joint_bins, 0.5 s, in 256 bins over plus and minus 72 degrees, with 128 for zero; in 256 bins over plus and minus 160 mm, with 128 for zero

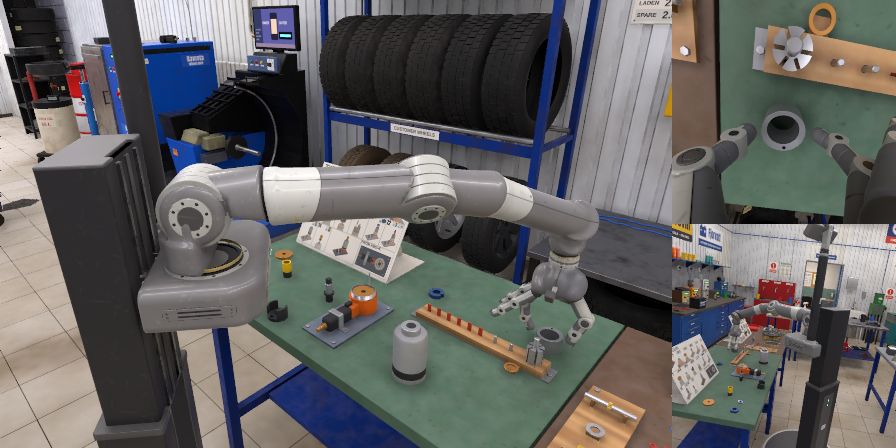R joints 4 84 39 38 -65 79 -137, 805 108 54, 0 0 -100, -72 70 0, 70, tips 0 -48 176, 30 125 157, 0 46 178, -30 124 157. Torso joints 918. Base. Camera 229 -784 752, 8 91 -40, 100 -9 -2

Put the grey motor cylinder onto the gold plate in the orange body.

127 131 128 125 128 127 127 117 128 128 128 128 128 128 128 128 128 128 128 128 128 128 128 128
